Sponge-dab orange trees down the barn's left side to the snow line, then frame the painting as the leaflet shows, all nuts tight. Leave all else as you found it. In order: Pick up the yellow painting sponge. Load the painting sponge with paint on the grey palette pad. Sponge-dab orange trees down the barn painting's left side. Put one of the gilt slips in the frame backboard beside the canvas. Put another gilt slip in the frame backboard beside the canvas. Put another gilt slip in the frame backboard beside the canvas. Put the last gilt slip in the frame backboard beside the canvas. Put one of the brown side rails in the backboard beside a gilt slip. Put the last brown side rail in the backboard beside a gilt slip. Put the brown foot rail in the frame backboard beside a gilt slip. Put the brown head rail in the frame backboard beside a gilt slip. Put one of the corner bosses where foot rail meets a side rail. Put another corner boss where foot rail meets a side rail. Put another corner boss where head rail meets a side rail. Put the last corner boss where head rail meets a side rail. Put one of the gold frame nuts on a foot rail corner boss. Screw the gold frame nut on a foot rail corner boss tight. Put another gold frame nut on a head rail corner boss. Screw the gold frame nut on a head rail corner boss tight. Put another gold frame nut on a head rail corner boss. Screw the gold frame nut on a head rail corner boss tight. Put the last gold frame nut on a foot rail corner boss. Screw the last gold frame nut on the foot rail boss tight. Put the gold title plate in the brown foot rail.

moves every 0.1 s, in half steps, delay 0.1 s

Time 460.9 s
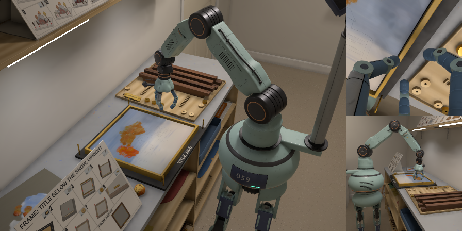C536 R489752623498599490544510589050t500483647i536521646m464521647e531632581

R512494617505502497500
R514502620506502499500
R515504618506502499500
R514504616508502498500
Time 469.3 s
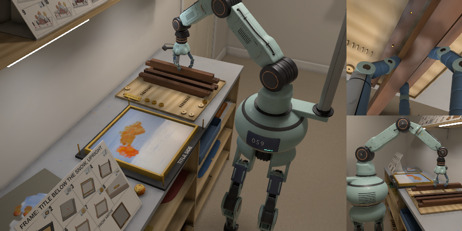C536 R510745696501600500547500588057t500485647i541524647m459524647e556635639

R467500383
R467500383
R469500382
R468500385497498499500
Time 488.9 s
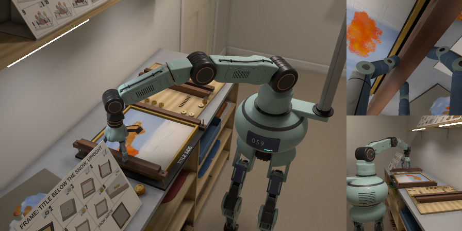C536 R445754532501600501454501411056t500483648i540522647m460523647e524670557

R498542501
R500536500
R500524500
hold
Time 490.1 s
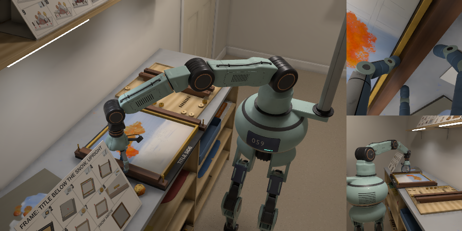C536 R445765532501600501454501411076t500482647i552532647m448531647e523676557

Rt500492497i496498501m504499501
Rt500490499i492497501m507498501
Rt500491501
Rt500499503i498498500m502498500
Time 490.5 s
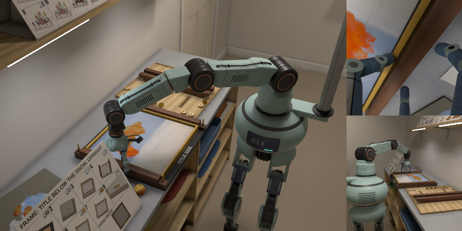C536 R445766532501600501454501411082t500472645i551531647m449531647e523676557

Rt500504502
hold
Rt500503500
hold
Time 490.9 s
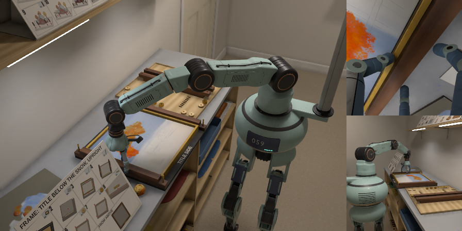C536 R445766532501600501454501411078t500474647i550529647m450529647e523676557

hold
R500474500t500501500
R501446506500502500500
R510430531500516500500
R521428562500534500500
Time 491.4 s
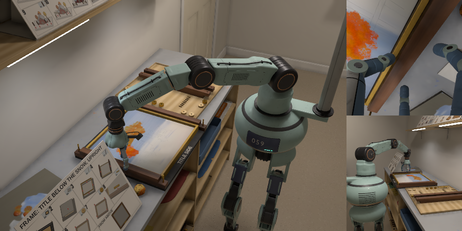C536 R445760532501600501454501411078t500475647i550529647m450529647e524672557

R531454593500550500500
R537486615500564500500
R541500622502568499500
R543500625502568499500
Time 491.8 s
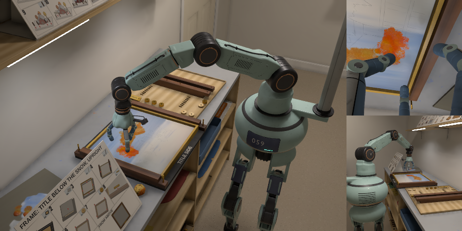C536 R451750551500600500425500434078t500475647i550529647m450529647e529651566

R542500623500568500500
R542500623500568500500
R541500626501568497500
R541500626501570497500
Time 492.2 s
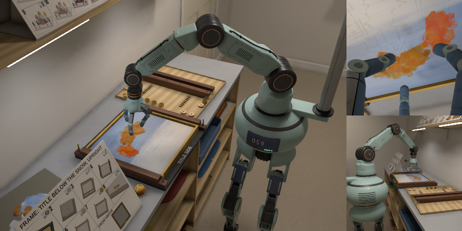C536 R461750578500600500402500480078t500475647i550529647m450529647e533639579

R542502623502570499500
R542502623502568499500
R542500623502566499500
R542500623500568500500
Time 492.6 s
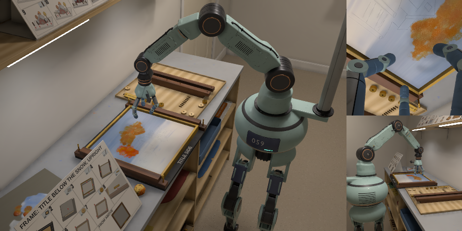C536 R471750609501600500408500539078t500475647i550529647m450529647e537633595

R542500623500568500500
R542502623502568499500
R543502625502568499500
R542502623502568499500
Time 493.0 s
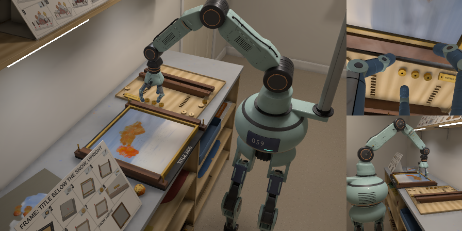C536 R479750633500600500435500576078t500475647i550529647m450529647e540632606

R542500623502568499500
R542500623502568499500
R542502623502568499500
R541502622500568500500
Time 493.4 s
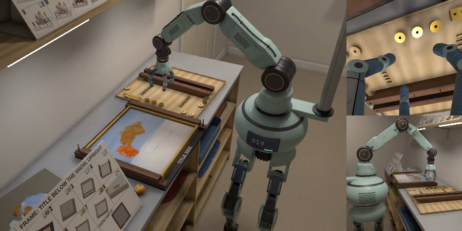C536 R489751664501600500489501599078t500475647i550529647m450529647e544635625

R541500622500566500500
R538500614502562499500
R533502592502550499500
R523502565503536501500
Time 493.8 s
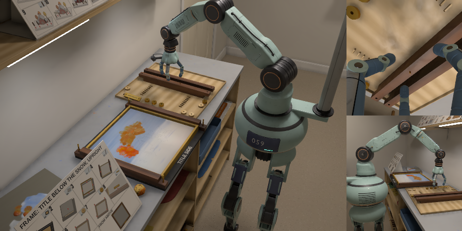C536 R497751687501600499532501595078t500475647i550529647m450529647e548640636

R510500531503518501500
R502498508
hold
hold
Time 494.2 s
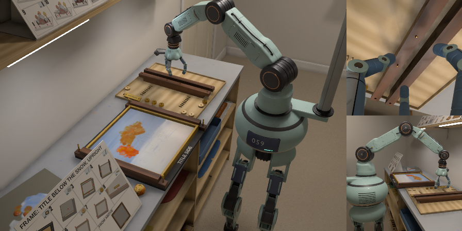C536 R500751696500600500548500588078t500475647i550529647m450529647e550643641

R500528500
R501554502
R501564502
R501560502
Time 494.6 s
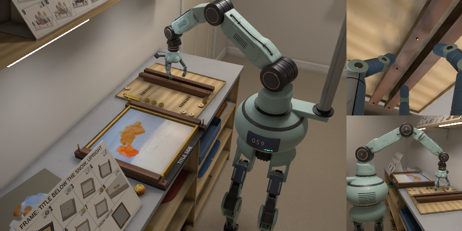C536 R500757696500600500547500588078t500475647i550529647m450529647e548646642

R501546502
R500530500
R502516499
hold
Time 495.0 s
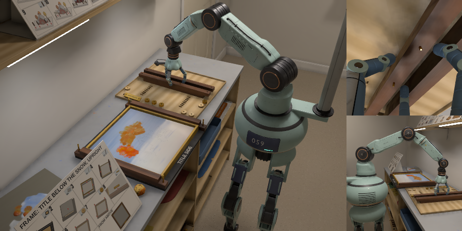C536 R500767696500600500547500588078t500475647i550529647m450529647e546652645

hold
hold
hold
Rt500511500i492495500m508495500
Ri491494500m510494500
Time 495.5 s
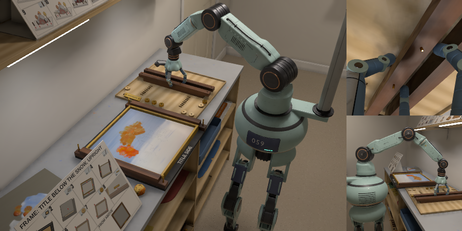C536 R501768696500600500547500588078t500475647i550529647m450529647e546652645

Rt500510499
Rt500509498i495497499
Rt500513497i494496499m504496499
Rt500516494i493494498m505494498
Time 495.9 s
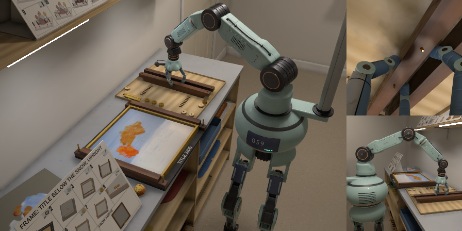C536 R501768696500600500547500588060t500484648i543526647m458526647e546652645

Rt500518492i492491498m505492498
Rt500518490i493487498m505489498
Rt500519488i494484498m506486498
Rt500518488i493482498m507483498
hold
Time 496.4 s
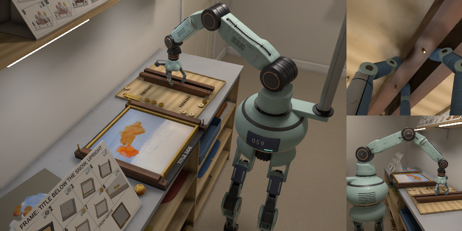C536 R501768696500600500547500588057t500487647i540527646m459527646e546652645

hold
R499470498
R499440498
R501412493500498500500
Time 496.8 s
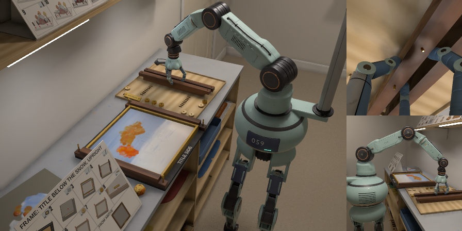C536 R500764696500600500547500588057t500485647i540525646m459525646e547651644

R502396478499494498500
R506418442499482498500
R508452404500468500500
R511480384500462500500
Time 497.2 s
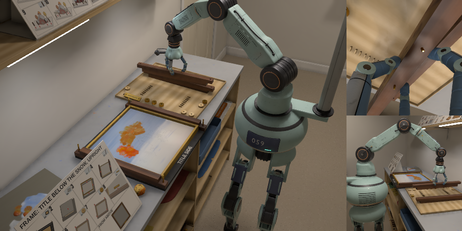C536 R502746687500600500538500592057t500485647i540525646m459525646e551637637

R511494381499462498500
R511500381499462498500
R512502379499460498500
R512500379499460498500
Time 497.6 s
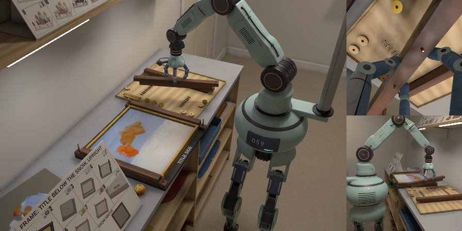C536 R504745661501600501509499600057t500485647i540525646m459525646e553625621

R511500377497460499500
R512500379497462499500
R513500380498462501500
R511500381500460500500
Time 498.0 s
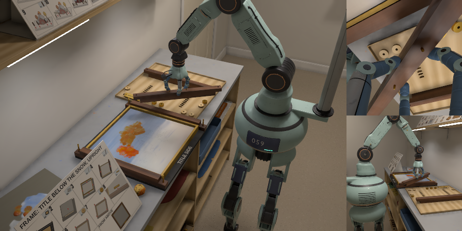C536 R507745633501600501479499598057t500485647i540525646m459525646e555618606

R510500380499460498500
R512500379497462499500
R513500380497462499500
R512500379497460499500
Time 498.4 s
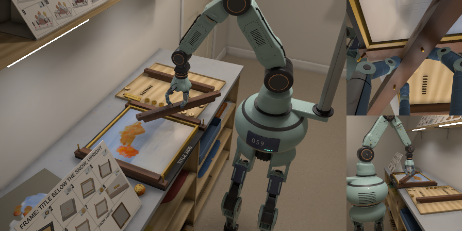C536 R510745607501600501451499587057t500485647i540524646m459525646e558614591

R510500380497460499500
R511502377497460499500
R511500377498462501500
R512500379498462501500
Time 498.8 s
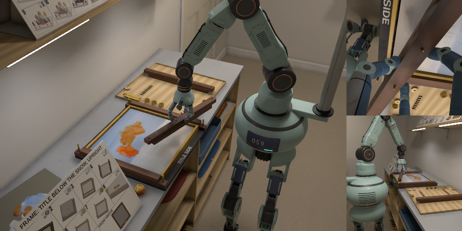C536 R513746577500600501424500565057t500485647i540524646m459525646e562612576

R511500384499462498500
R508500404499470498500
R504500429497478499500
R503500464497488499500
